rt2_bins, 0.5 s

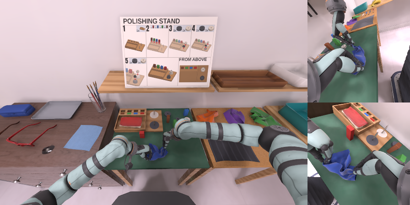R 386 -62 58, -46 21 -86, 87 30 -39, 0, tips 11 36 105, 15 44 106, 5 38 53. L 330 32 34, -27 -20 -94, -60 80 0, 0, tips 13 -39 104, 13 -51 105, 6 -37 54. Base. Head 0 37. Camera 140 0 641, 72 0 -69, 0 -100 0

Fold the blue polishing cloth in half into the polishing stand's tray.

0 121 114 143 137 103 106 255 128 128 128 128 128 128 128 128 128 138 128 150 128 129 179 255 128 128 128 128 128 128 128 128 128 128 128 128 128 128
